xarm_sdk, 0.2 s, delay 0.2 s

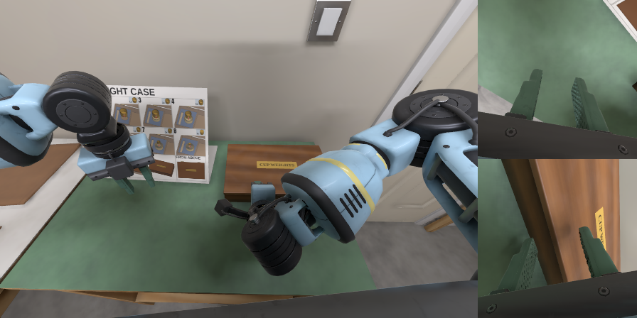R 433 -78 74, 77 -8 -64, 63 -6 77, 50. L 439 205 148, -1 1 -100, 35 -94 -1, 35. Base. Camera 189 -7 482, 68 -6 -73, -8 -100 0
right.set_servo_cartesian([433.4, -78.3, 74.2, 129.6, 0.0, 84.4])
right.set_gripper_position(385)
left.set_servo_cartesian([438.7, 204.8, 148.3, -179.6, 0.3, 20.7])
left.set_gripper_position(274)
base.move(0.0, 0.0, 0.0)

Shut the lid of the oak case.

right.set_servo_cartesian([403.8, -81.2, 98.3, 138.2, -1.7, 81.0])
left.set_servo_cartesian([439.1, 204.5, 149.5, -179.7, 0.1, 20.7])
base.move(-0.1, 0.1, 0.0)
